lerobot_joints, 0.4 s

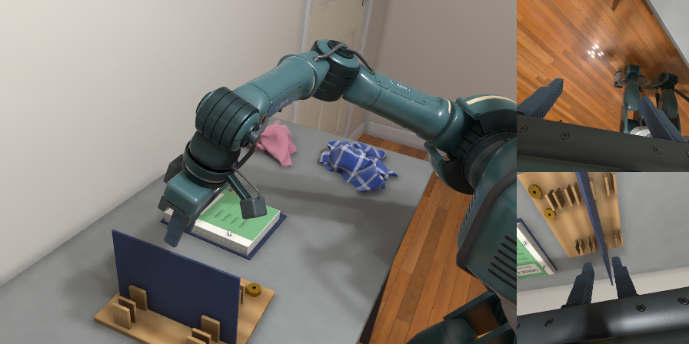R joints 112 8 -100 68 -87 91 -93, 575 -45 212, 30 -17 -94, 49 87 0, 28. L joints 25 128 -2 116 133 -97 19, 273 390 295, 0 0 -100, 0 -100 0, 110. Torso joints 261. Base. Camera 531 490 645, -10 -85 -52, -99 8 7
{"right_j1.pos": 111.9, "right_j2.pos": 8.4, "right_j3.pos": -100.1, "right_j4.pos": 67.9, "right_j5.pos": -87.4, "right_j6.pos": 91.0, "right_j7.pos": -93.5, "right_grip.pos": 25, "left_j1.pos": 25.1, "left_j2.pos": 127.6, "left_j3.pos": -2.0, "left_j4.pos": 116.2, "left_j5.pos": 132.6, "left_j6.pos": -96.5, "left_j7.pos": 19.5, "left_grip.pos": 100, "t1.pos": 261.3, "forward.pos": 0.0, "left.pos": 0.0, "turn_left.pos": 0.0}

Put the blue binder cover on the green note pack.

{"right_j1.pos": 108.6, "right_j2.pos": 9.3, "right_j3.pos": -101.9, "right_j4.pos": 69.8, "right_j5.pos": -89.8, "right_j6.pos": 87.6, "right_j7.pos": -91.8, "right_grip.pos": 25, "left_j1.pos": 25.1, "left_j2.pos": 127.6, "left_j3.pos": -2.0, "left_j4.pos": 116.2, "left_j5.pos": 132.6, "left_j6.pos": -96.5, "left_j7.pos": 19.5, "left_grip.pos": 100, "t1.pos": 261.3, "forward.pos": -0.1, "left.pos": 0.0, "turn_left.pos": 0.0}
